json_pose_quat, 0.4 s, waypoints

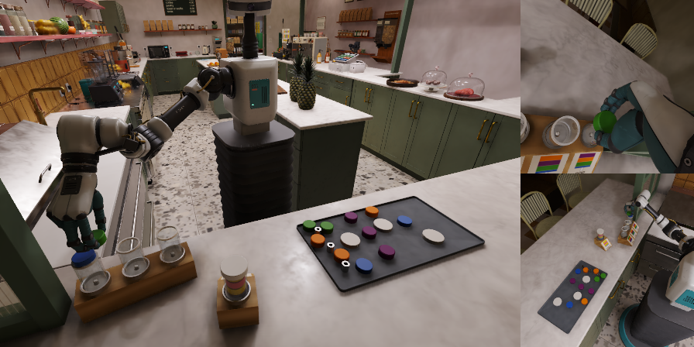R 500 -592 204, 0 0 -100, 94 -34 0, 34, tips 15 21 124, 23 68 125, 6 71 125, -10 43 56, -22 42 51. Base. Camera 1032 -446 580, -80 36 -48, 42 91 -2
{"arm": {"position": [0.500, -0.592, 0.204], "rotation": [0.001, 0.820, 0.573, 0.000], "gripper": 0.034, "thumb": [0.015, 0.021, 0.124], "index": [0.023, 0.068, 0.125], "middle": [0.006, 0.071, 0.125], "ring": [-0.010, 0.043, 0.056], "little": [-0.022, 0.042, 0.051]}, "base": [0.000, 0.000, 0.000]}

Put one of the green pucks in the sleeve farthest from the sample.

{"arm": {"position": [0.490, -0.631, 0.194], "rotation": [0.000, 0.832, 0.554, 0.000], "gripper": 0.019, "thumb": [0.016, 0.037, 0.120], "index": [0.023, 0.062, 0.123], "middle": [0.006, 0.063, 0.123], "ring": [-0.010, 0.042, 0.056], "little": [-0.021, 0.042, 0.051]}}
